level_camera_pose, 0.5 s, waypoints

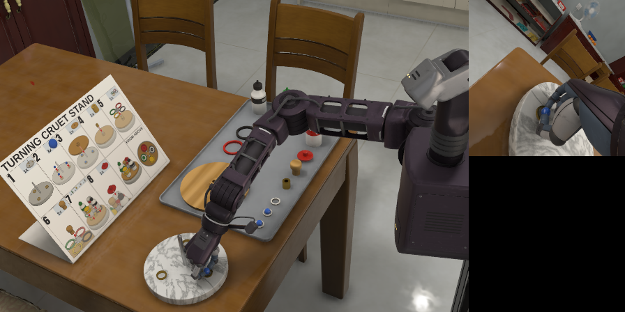R -160 1086 868, -6 100 5, -66 0 -75, 4, tips 14 27 90, 15 51 92, 6 37 56, -8 35 50, -18 34 45. Base. Camera 1901, -6 65 76, 100 9 0
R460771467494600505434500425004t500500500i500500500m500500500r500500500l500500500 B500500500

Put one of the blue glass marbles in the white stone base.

R460772467494600505434500425005t500499500i500501500
